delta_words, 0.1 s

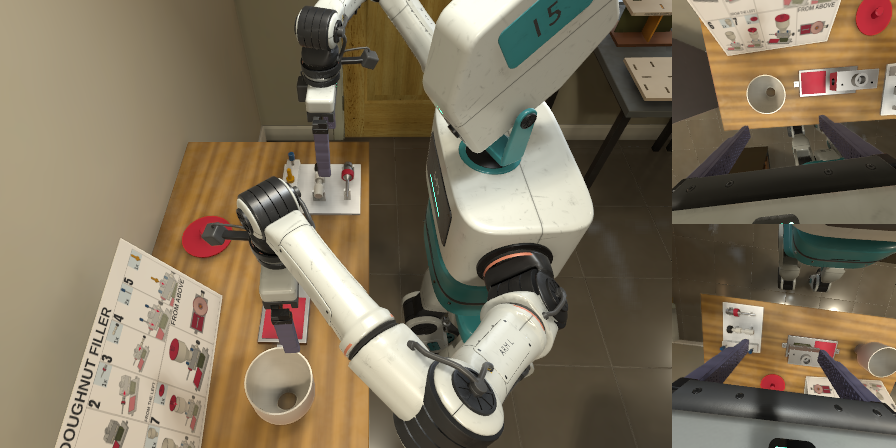R -47 681 710, 0 100 0, -6 0 -100, 128. L -101 704 361, 0 100 0, -3 0 100, 128. Base. Camera 1864, -3 80 60, 100 4 0

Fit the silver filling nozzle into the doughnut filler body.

R right 5 down 39 away 27 cw 12 close 40 L left 25 down 25 near 26 B500500500
